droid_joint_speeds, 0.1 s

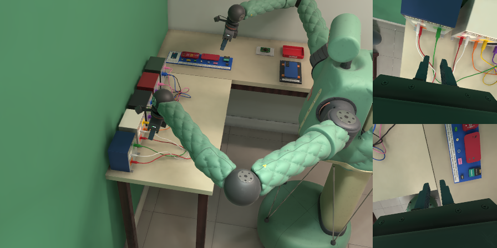R joints 128 81 -115 131 -90 85 -130, 590 -422 202, 26 0 -96, -2 -100 0, 23. L joints 100 52 -95 105 -95 81 -128, 824 269 163, 26 -1 -96, -2 -100 0, 26. Torso joints 544. Base. Camera 492 1458 1366, 11 -72 -68, -99 -16 1

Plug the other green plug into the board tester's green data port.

[-0.04, 0.01, -0.03, 0.01, -0.05, -0.04, 0.01, 0.79, 0.05, 0.15, 0.10, 0.30, 0.04, 0.14, 0.14, 0.76, 0.031, 0.000, 0.000, 0.00]
